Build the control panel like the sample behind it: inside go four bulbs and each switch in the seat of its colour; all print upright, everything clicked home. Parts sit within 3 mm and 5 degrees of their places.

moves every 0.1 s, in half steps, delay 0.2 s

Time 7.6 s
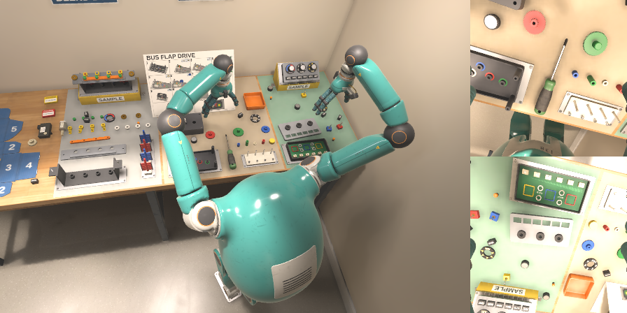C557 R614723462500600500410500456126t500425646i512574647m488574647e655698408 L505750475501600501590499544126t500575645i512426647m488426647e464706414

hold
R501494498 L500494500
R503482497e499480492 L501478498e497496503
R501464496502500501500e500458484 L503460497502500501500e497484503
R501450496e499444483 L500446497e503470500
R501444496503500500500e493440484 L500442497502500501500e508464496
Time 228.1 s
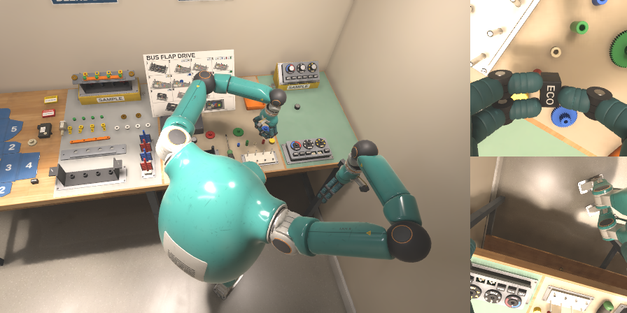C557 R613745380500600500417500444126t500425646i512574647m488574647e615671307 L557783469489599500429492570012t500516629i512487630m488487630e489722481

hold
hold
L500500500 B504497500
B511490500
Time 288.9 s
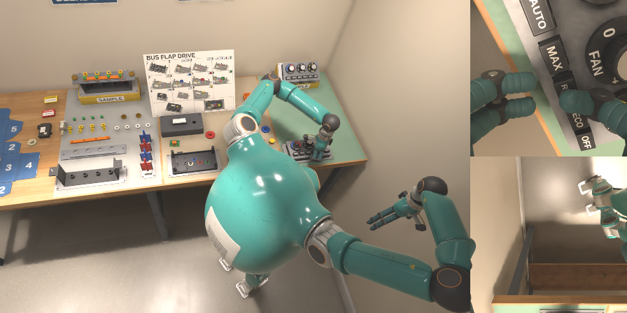C557 R655745350500600500403500475126t500425646i512574647m488574647e632670281 L618795451502600501522499598017t500517624i512483631m488482631e558732495

Lt500503509
Lt500504510
L496524492t500504511
L496506492t500505512e502498501
L495484493t500506513e497484503
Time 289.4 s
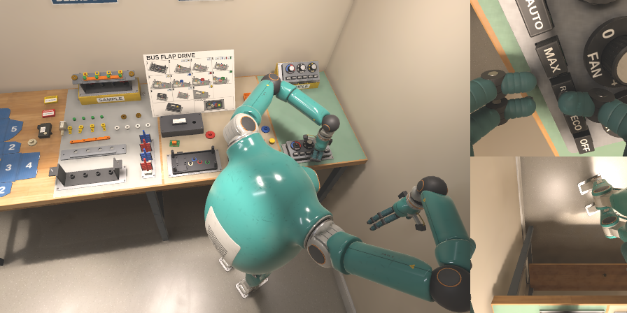C557 R655745351500600500403500475126t500425646i512574647m488574647e633670282 L618795451502600501522498598017t500516622i512483631m488482631e558733495

L485458506t500507512e480472512
L469436524497500497500t500511507i500495500m500496500
L449438548t500507498i500493500m500493500
L432454565498500496500t500503494
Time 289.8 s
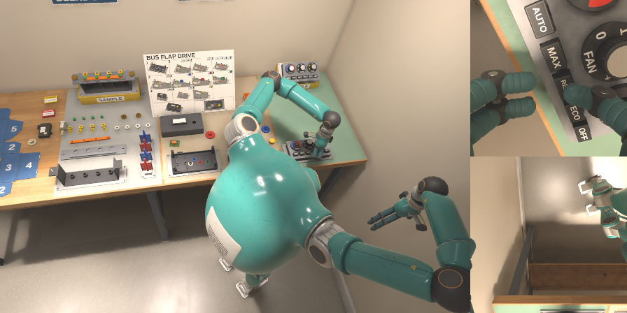C557 R656745350500600500403500475126t500425646i512574647m488574647e633671281 L616788451501600500522500598023t500522636i512482631m488482631e557729496

L424470574t500499494
L424478577498500499500t500499496
L427482580498500499500
L427486583500500497500
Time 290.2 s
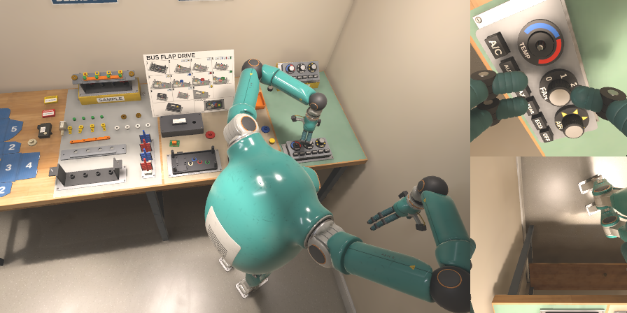C557 R655745351500600500403500475126t500425646i512574647m488574647e633671281 L601779465505600499522500598033t500526631i512476631m488476631e537721503

L429490584500500497500
L431492588497500497500
L434494591497500497500
L438496592500500497500
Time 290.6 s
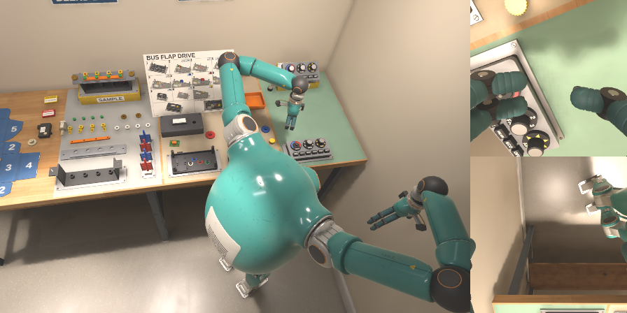C557 R655745351500600500403500475126t500425646i512574647m488574647e632671281 L585776483507600498522500598034t500526630i512476631m488476631e511714502

L441498594
L447500597500500497500
L452502601
L457504603500500497500
